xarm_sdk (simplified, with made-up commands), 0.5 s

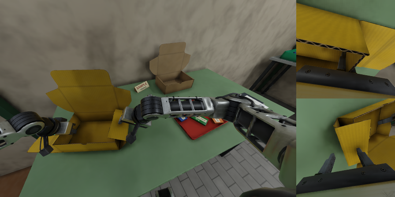R 400 15 866, 39 41 -82, 14 86 49, 68. L 460 300 798, 40 -7 -92, 17 99 0, 2. Base. Head -12 41. Camera 120 -19 1254, 74 -15 -66, -21 -98 0
right.set_servo_cartesian([399.8, 15.0, 866.1, 149.1, 16.2, 161.0])
right.set_gripper_position(522)
left.set_servo_cartesian([460.3, 300.4, 798.0, 180.0, 23.7, 170.4])
left.set_gripper_position(19)
base.move(0.0, 0.0, 0.0)
head.move(-11.9, 41.3)

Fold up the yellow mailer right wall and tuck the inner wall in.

right.set_servo_cartesian([407.8, 67.5, 872.0, 160.0, 24.4, 161.9])
right.set_gripper_position(523)
left.set_servo_cartesian([459.1, 301.1, 783.0, 180.0, 23.7, 170.5])
left.set_gripper_position(0)
base.move(-0.1, 0.0, 0.0)
head.move(-12.1, 41.3)
